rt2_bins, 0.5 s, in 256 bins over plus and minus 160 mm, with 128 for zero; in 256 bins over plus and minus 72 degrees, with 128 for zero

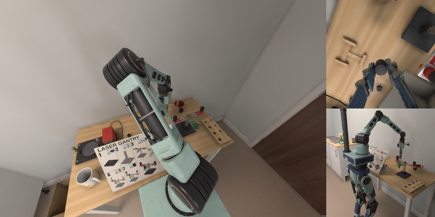R 518 -111 167, 0 0 -100, -71 -70 0, 28. Base. Camera -5 104 785, 65 -27 -71, -38 -93 0

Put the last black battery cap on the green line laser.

0 123 43 165 128 128 128 255 128 128 128
